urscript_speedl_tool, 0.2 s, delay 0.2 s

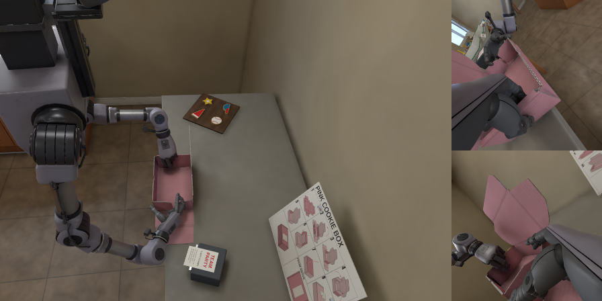R -151 1177 701, -38 14 92, 91 -15 40, 96, tips 15 -12 123, 26 105 125, 5 106 125, -11 40 66, -27 38 60. L -166 1212 949, 22 96 16, -14 -13 98, 10, tips 15 -39 123, 22 -64 124, 5 -64 123, -12 -43 56, -28 -40 51. Base. Camera 1252, 6 76 65, 100 -8 0

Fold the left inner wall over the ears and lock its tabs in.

speedl(in_tool([0.000, 0.000, 0.000, 0.00, 0.00, 0.00]), a=5) # right
rq_move(0) # right
set_thumb([0.000, 0.000, 0.000]) # right
set_index([0.000, 0.000, 0.000]) # right
set_middle([0.000, 0.000, 0.000]) # right
set_ring([0.000, 0.000, 0.000]) # right
set_little([0.000, 0.000, 0.000]) # right
speedl(in_tool([-0.001, 0.004, -0.005, 0.19, 0.00, -0.04]), a=5) # left
rq_move(255) # left
set_thumb([0.000, 0.000, 0.000]) # left
set_index([0.000, 0.000, 0.000]) # left
set_middle([0.000, 0.000, 0.000]) # left
set_ring([0.000, 0.000, 0.000]) # left
set_little([0.000, 0.000, 0.000]) # left
set_base([0.000, 0.000, 0.00])
